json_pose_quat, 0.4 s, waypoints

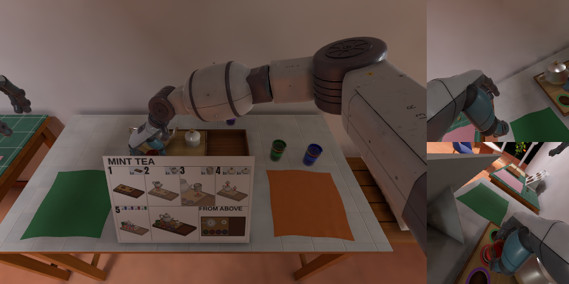R 602 224 105, 0 -12 -99, 0 99 -12, 46, tips 22 24 153, 30 89 154, 6 92 154. L 557 537 343, -1 -1 -100, -99 -13 1, 70, tips 22 -13 154, 30 -103 154, 6 -103 154. Base. Head 0 49. Camera 135 0 724, 66 0 -75, 0 -100 0
{"right": {"position": [0.602, 0.224, 0.105], "rotation": [0.002, 0.001, 0.998, -0.061], "gripper": 0.046, "thumb": [0.022, 0.024, 0.153], "index": [0.030, 0.089, 0.154], "middle": [0.006, 0.092, 0.154]}, "left": {"position": [0.557, 0.537, 0.343], "rotation": [0.005, 0.751, -0.660, -0.002], "gripper": 0.070, "thumb": [0.022, -0.013, 0.154], "index": [0.030, -0.103, 0.154], "middle": [0.006, -0.103, 0.154]}, "base": [0.000, 0.000, 0.000], "head": [-0.001, 0.849]}

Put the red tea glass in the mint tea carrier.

{"right": {"position": [0.602, 0.222, 0.095], "rotation": [0.003, 0.001, 0.998, -0.061], "gripper": 0.031, "thumb": [0.023, 0.046, 0.149], "index": [0.030, 0.076, 0.151], "middle": [0.006, 0.083, 0.152]}, "left": {"thumb": [0.022, -0.012, 0.154], "index": [0.030, -0.102, 0.154], "middle": [0.006, -0.104, 0.154]}}
